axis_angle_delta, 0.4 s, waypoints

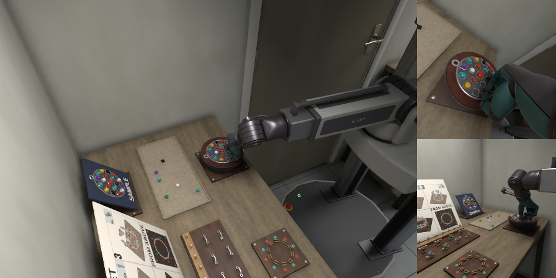R 592 -100 62, 1 5 -100, -9 -99 -5, 0, tips 18 38 103, 19 56 103, 7 33 76, -8 30 69, -18 31 62. Base. Camera 882 548 828, -21 -69 -69, -96 29 0

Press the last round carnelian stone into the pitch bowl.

position: 0.5 0.3 1.0; thumb: 0.0 -0.4 0.1; index: 0.0 0.4 0.1; middle: 0.0 0.0 0.2; ring: 0.0 0.1 0.2; little: 0.0 0.0 0.1
base: 0.0 0.0 0.0
